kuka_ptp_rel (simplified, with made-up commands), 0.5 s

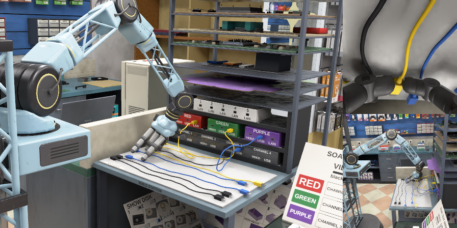R joints -22 60 -20 87 -127 -58 -42, 738 230 17, -21 39 -89, -96 -27 11, 9, tips 0 -19 158, 30 118 163, 0 13 160, -30 114 166. Torso joints 630. Base. Camera -443 -998 579, 71 67 -23, 69 -72 3

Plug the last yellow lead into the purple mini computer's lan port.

PTP_REL {A1 -0.73, A2 -4.07, A3 -0.66, A4 4.76, A5 -0.26, A6 0.50, A7 -0.74}
GRIP(0.0)
SET_thumb({thumb_x 0.0, thumb_y 4.8, thumb_z -2.8})
SET_index({index_x 0.0, index_y -7.4, index_z 4.7})
SET_middle({middle_x 0.0, middle_y -9.1, middle_z -5.0})
SET_ring({ring_x 0.0, ring_y -5.2, ring_z 4.6})
